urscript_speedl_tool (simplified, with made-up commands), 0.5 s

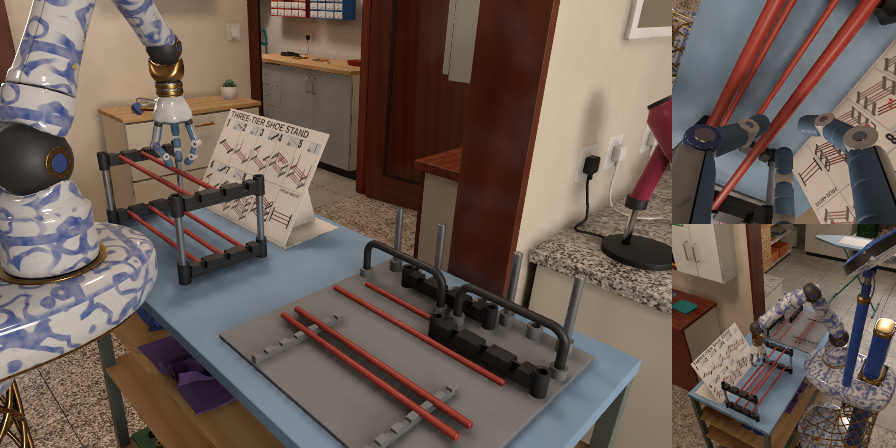R -367 353 1188, 2 100 1, 69 -2 72, 30, tips 0 -24 147, 20 12 147, -20 11 146. Base. Camera 1366, 1 40 92, 100 -2 0

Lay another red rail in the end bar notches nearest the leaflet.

speedl(in_tool([-0.230, -0.015, -0.036, 0.01, 0.00, 0.03]), a=5)
rq_move(200)
set_thumb([0.000, 0.000, 0.000])
set_index([0.000, 0.000, 0.000])
set_middle([0.000, 0.000, 0.000])
set_base([0.000, 0.000, 0.000])
